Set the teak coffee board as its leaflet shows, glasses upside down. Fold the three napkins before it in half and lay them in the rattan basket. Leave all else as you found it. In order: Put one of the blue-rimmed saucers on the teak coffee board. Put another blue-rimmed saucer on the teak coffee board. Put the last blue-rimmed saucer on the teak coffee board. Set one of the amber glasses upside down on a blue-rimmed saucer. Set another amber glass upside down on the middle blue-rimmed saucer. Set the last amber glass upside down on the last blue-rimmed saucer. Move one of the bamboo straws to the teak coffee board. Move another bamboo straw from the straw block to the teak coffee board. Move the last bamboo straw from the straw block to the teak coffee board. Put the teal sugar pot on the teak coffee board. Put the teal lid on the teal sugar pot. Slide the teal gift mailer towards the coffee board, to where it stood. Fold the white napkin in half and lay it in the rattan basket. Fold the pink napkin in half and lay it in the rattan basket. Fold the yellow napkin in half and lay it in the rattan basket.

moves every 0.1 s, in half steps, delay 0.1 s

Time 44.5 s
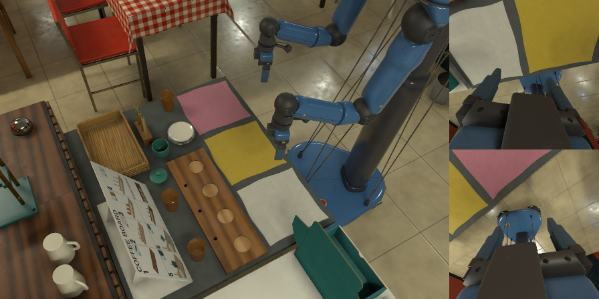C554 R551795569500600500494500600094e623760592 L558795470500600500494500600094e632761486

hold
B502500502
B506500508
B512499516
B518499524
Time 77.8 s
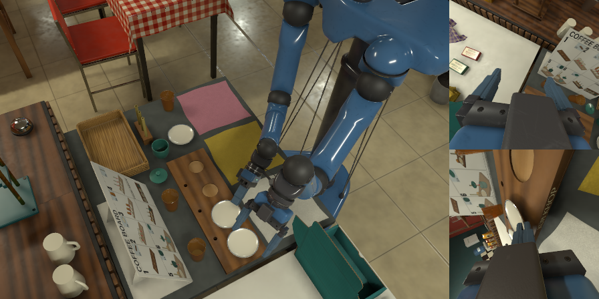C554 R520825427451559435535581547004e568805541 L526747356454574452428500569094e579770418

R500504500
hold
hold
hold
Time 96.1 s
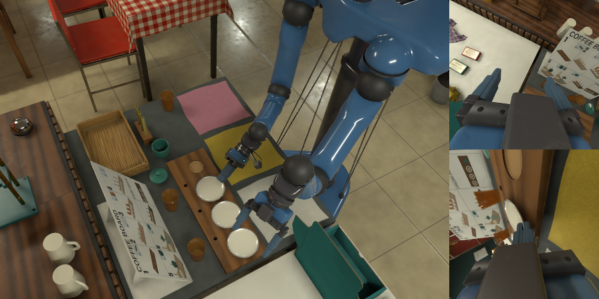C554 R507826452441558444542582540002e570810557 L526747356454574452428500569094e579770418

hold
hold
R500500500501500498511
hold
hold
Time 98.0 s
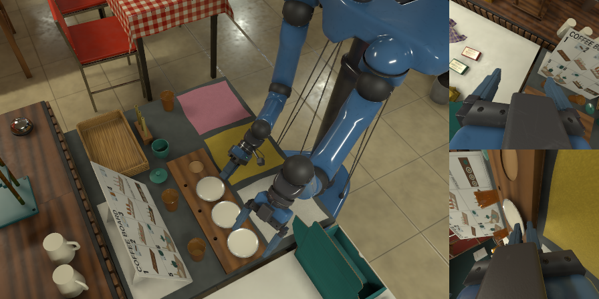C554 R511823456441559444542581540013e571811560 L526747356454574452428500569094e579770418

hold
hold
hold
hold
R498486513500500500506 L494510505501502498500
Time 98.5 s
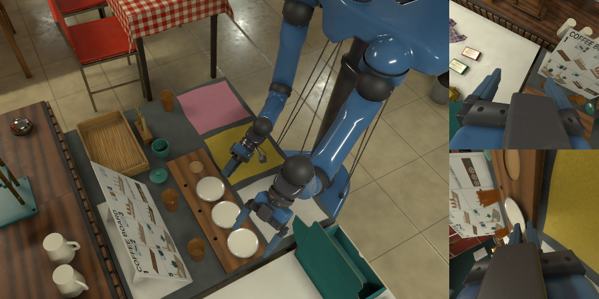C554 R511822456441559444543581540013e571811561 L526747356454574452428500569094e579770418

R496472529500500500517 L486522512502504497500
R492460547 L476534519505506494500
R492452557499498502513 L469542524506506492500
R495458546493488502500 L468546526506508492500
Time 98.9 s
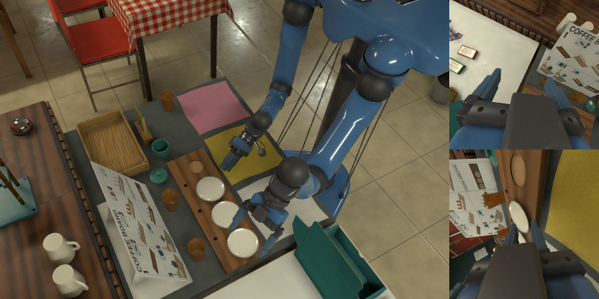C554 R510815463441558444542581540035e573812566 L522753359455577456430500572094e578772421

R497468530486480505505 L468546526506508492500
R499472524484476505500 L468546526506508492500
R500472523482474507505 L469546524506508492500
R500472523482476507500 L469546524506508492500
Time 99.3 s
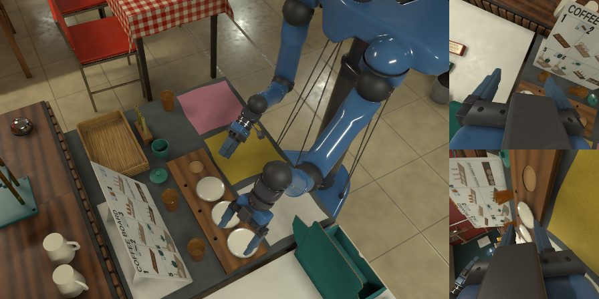C554 R509808471449550430533586538045e577812575 L514763365457582462435501576094e576775426

R501472526484476505504 L466546525506508492497
R501472526484476505500 L466546525506508492500
R501472526482476507505 L468546526508508493500
R502472524482474507500 L469546524508508493500
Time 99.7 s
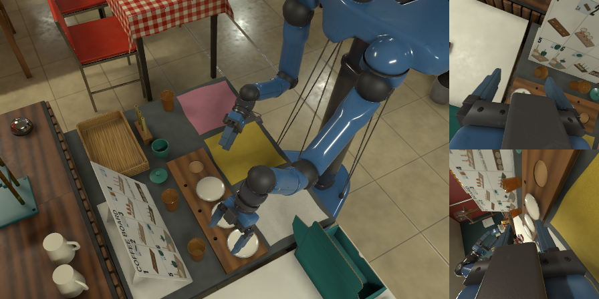C554 R509802476462538416523592532054e582812580 L507773370461586469440502580094e574776429

R502472524484474505505 L469546524505508494500
R502472524484474505500 L469546524506508492500
R502472527482474507504 L468546526506508492500
R502472527482476507500 L469544524506508492500
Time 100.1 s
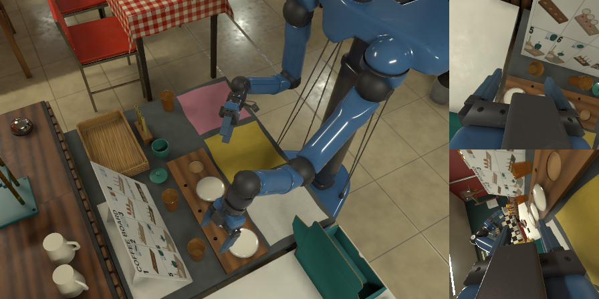C554 R510796482478525406513596523063e584811578 L500784375464590475445501583091e571776433

R504472525484476505505 L469546524506508492500
R504470525484474505500 L473546520505508494500
R502472527484474505505 L480552517504506495496
R501472528484474505500 L483556512502504497500
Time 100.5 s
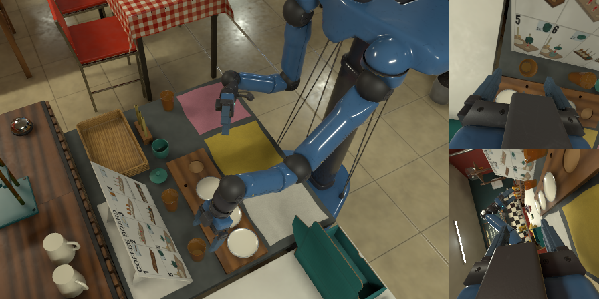C554 R510789489498511401505599510073e580812575 L493796381468593481450500587091e569776435

R504472528484476505500 L488556506502504497500
R503476522486480505500 L492544504502504497500
R502484517490486503500 L495530504
R501492508496492502500 L498516503
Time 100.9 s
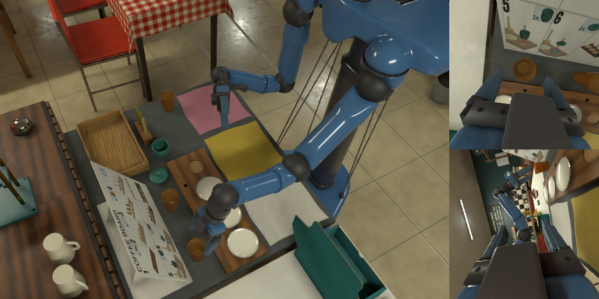C554 R511784494512501401500600501073e575812573 L491806382470594484452500588087e569777436

R502498501499498502503
L500498500
hold
hold
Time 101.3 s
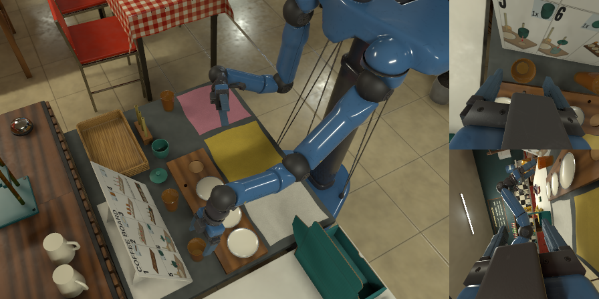C554 R511784494514500401500600500076e575812573 L490807382470594484452500588087e569778436

hold
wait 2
L498506499
L497516498500502500500
L494524495
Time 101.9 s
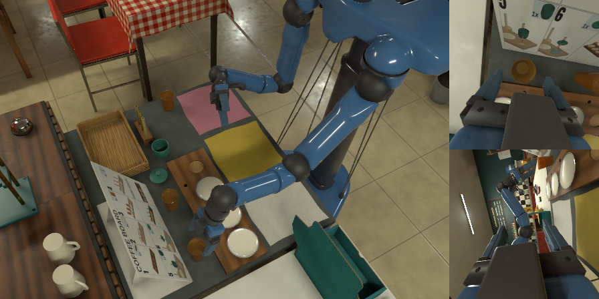C554 R511784494514500401500600500076e575812573 L490809382470594484453500588087e569778436

L492530494
L492532494
L492532494
L492526497
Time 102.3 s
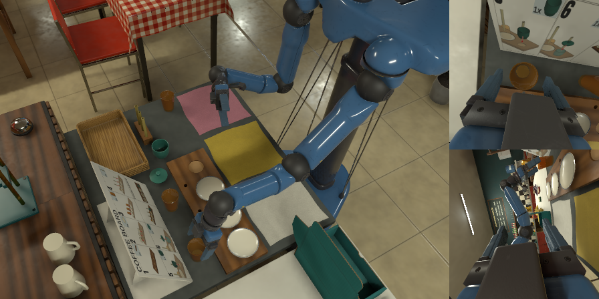C554 R511784494514500401500600500076e575812573 L488815381470594484453500588087e569777436

L494518498
hold
hold
hold
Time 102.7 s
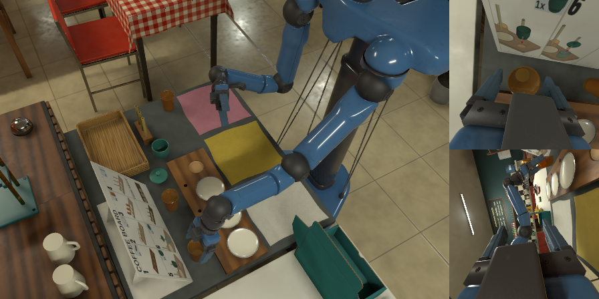C554 R511784494514500401500600500076e575812573 L487818380470594484453500588087e569777436

hold
L500500500500500500495
hold
hold
L502498501500500500495
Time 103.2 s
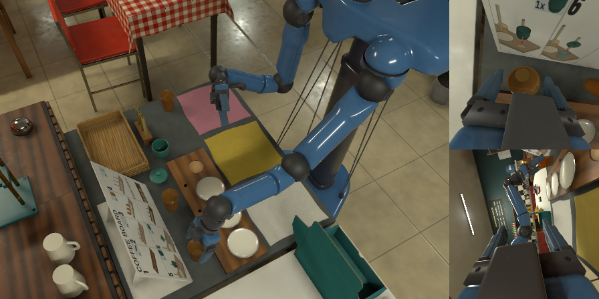C554 R511784494514500401500600500076e575812573 L487819380470594484453500588082e569777436

hold
L500500500500500500495
hold
L500500500500500500495
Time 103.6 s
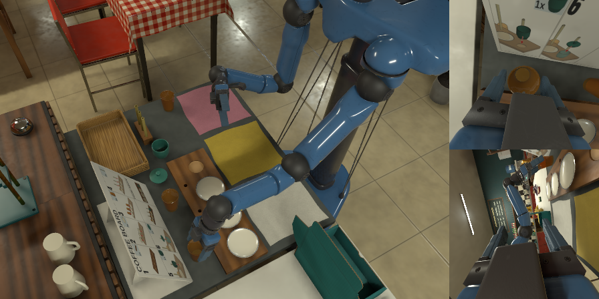C554 R511784494514500401500600500076e575812573 L487819380470594484453500588072e569777436

hold
L500498500500500500495
hold
L500498500500500500495
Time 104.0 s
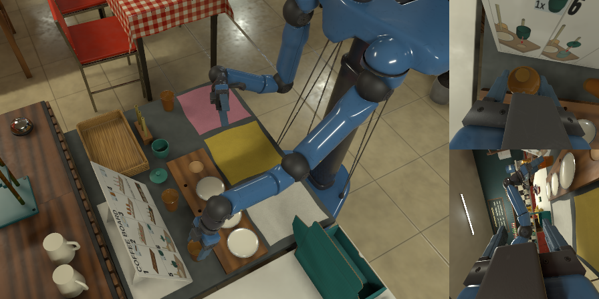C554 R511784494514500401500600500076e575812573 L487818380470594484453500588062e569777436

hold
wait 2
L502500501500500500505
hold
hold
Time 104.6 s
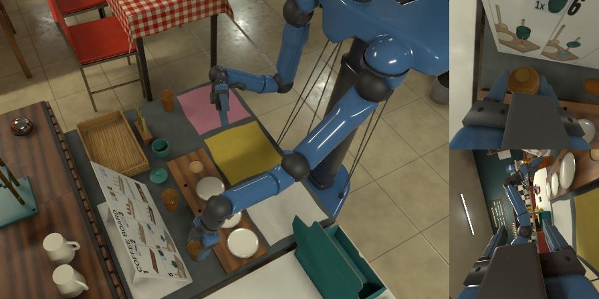C554 R511784494514500401500600500076e575812573 L487818380470594484453500588061e569777436

L503482500
L506460502
L508434503
L510422510502500501500
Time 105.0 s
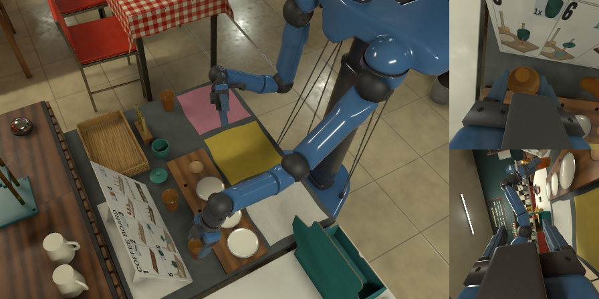C554 R511784494514500401500600500076e575812573 L489808381470594484453500588061e568776436

L516430532509500504500
L521450556518500509500
L524464571523500512500
L527468578528500513500
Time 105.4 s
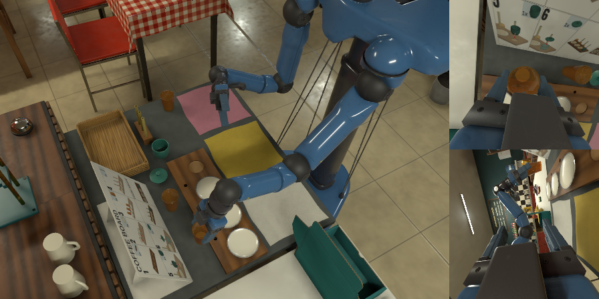C554 R511784494514500401500600500076e575812573 L493797393462593497453484587061e571780437

L527470580529500514500
L527474578529500514500
L523482572528502513500
L518490566528502513500
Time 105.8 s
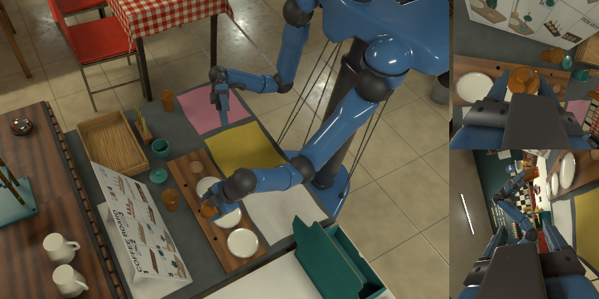C554 R511784494514500401500600500076e575812573 L498793408454588513456465583061e577787440

L517494563529500514500
L517494563529500514500
L519494562529500514500
L519494562528500516500
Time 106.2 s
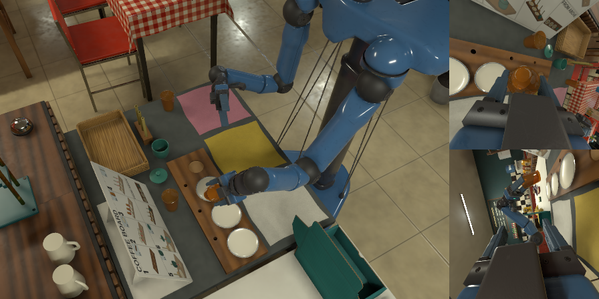C554 R511784494514500401500600500076e575812573 L502791423444576532462441571061e584794444

L519492562528500516500
L519492562529502514500
L519492562529502514500
L519492562528500516500
